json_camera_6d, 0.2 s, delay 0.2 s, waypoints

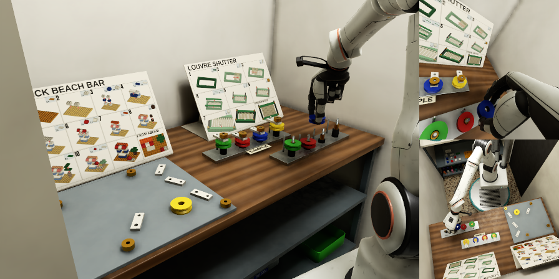R 365 -83 1104, 0 91 42, 15 -42 89, 46, tips 21 33 176, 34 100 178, 9 100 177, -15 61 79, -31 60 72. Base. Camera 1330, -1 -91 -41
{"arm": {"position": [0.365, -0.083, 1.104], "rotation": [-0.988, -0.062, 0.141, 0.154, -0.420, 0.894], "gripper": 0.046, "thumb": [0.021, 0.033, 0.176], "index": [0.034, 0.100, 0.178], "middle": [0.009, 0.100, 0.177], "ring": [-0.015, 0.061, 0.079], "little": [-0.031, 0.060, 0.072]}, "base": [0.000, 0.000, 0.000]}

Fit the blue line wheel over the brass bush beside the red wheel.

{"arm": {"position": [0.406, -0.070, 1.141], "rotation": [-0.986, -0.059, 0.153, 0.163, -0.430, 0.888], "gripper": 0.032, "thumb": [0.022, 0.044, 0.174], "index": [0.033, 0.094, 0.177], "middle": [0.009, 0.095, 0.176], "ring": [-0.015, 0.062, 0.079], "little": [-0.030, 0.059, 0.073]}, "base": [0.000, 0.000, 0.000]}
